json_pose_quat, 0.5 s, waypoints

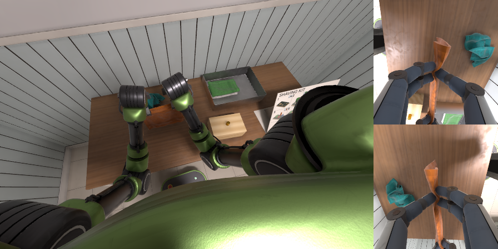R 489 -78 292, 5 0 -100, -100 1 -5, 0, tips 0 -8 142, 12 8 145, -12 8 144. L 490 65 292, 5 0 -100, 100 -1 5, 0, tips 0 7 142, 12 -8 144, -12 -9 144. Base. Camera 92 -19 875, 41 -13 -90, -31 -95 0
{"right": {"position": [0.489, -0.078, 0.292], "rotation": [0.018, -0.705, 0.709, -0.016], "gripper": 0.000, "thumb": [0.000, -0.008, 0.142], "index": [0.012, 0.008, 0.145], "middle": [-0.012, 0.008, 0.144]}, "left": {"position": [0.490, 0.065, 0.292], "rotation": [0.016, 0.711, 0.703, 0.019], "gripper": 0.000, "thumb": [0.000, 0.007, 0.142], "index": [0.012, -0.008, 0.144], "middle": [-0.012, -0.009, 0.144]}, "base": [0.000, 0.000, 0.000]}

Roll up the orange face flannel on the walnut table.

{"right": {"position": [0.444, -0.077, 0.272], "rotation": [0.009, -0.706, 0.708, -0.009], "thumb": [0.000, 0.006, 0.135], "index": [0.012, -0.004, 0.140], "middle": [-0.012, -0.002, 0.140]}, "left": {"position": [0.445, 0.067, 0.272], "rotation": [0.009, 0.708, 0.707, 0.009], "thumb": [0.000, -0.005, 0.136], "index": [0.012, 0.003, 0.140], "middle": [-0.012, 0.002, 0.140]}}
